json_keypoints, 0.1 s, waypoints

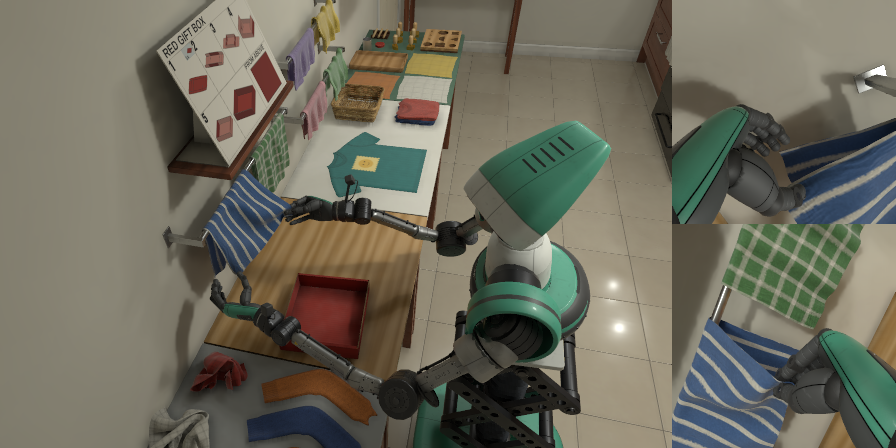R 674 -108 315, 72 69 11, 69 -68 -23, 0, tips 14 44 124, 22 51 126, 2 48 124, -12 47 122, -28 49 110. L 766 137 263, 56 -80 21, -83 -54 15, 50, tips 15 -14 124, 21 -79 126, 4 -79 125, -12 -79 122, -27 -82 109. Base. Camera 189 922 1303, 23 -69 -68, -96 -26 -6
{"right": {"points": [587.3, -190.7, 301.3, 666.7, -101.5, 317.1, 680.5, -115.2, 312.5], "thumb": [13.8, 44.4, 124.0], "index": [21.6, 50.6, 125.8], "middle": [2.2, 47.5, 124.1], "ring": [-12.4, 47.2, 121.9], "little": [-27.9, 48.7, 109.6]}, "left": {"points": [699.2, 233.7, 237.3, 737.1, 118.6, 267.9, 795.2, 156.2, 257.5], "thumb": [15.1, -14.3, 124.0], "index": [21.0, -79.2, 125.5], "middle": [4.2, -79.3, 125.2], "ring": [-12.2, -79.5, 121.9], "little": [-27.1, -81.6, 109.4]}, "base": [0.0, 0.0, 0.000]}

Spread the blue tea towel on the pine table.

{"right": {"points": [587.2, -190.6, 301.3, 666.6, -101.5, 317.2, 680.4, -115.2, 312.5], "thumb": [21.6, 85.6, 97.7], "index": [18.0, 23.6, 111.8], "middle": [5.4, 38.0, 118.5], "ring": [-12.4, 47.7, 122.0], "little": [-27.9, 49.6, 109.6]}, "left": {"points": [702.7, 236.3, 236.3, 733.5, 119.3, 267.3, 793.7, 153.6, 258.5], "thumb": [15.2, -14.6, 124.0], "index": [21.0, -78.7, 125.5], "middle": [4.2, -78.5, 125.2], "ring": [-12.1, -78.8, 121.9], "little": [-27.1, -81.3, 109.4]}, "base": [0.4, 0.2, 0.000]}
